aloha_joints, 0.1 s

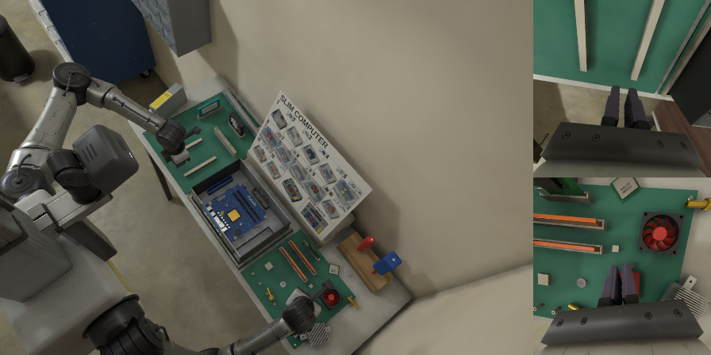R joints 7 19 19 113 30 -96 162, 472 -412 45, 49 10 -87, 19 -98 -1, 5. L joints 83 52 -103 118 78 -76 -116, 439 229 84, 0 0 -100, -7 -100 0, 12. Torso joints 346. Base. Camera 192 -389 1254, 34 28 -90, 75 -66 8
[1.453, 0.901, -1.793, 2.053, 1.355, -1.333, -2.022, 0.13, 0.116, 0.338, 0.329, 1.977, 0.532, -1.683, 2.836, 0.06, 0.346, 0.000, 0.000, 0.000]

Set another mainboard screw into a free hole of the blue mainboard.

[1.453, 0.902, -1.793, 2.054, 1.355, -1.333, -2.021, 0.13, 0.153, 0.321, 0.306, 1.926, 0.494, -1.662, 2.820, 0.10, 0.346, 0.000, 0.000, 0.000]
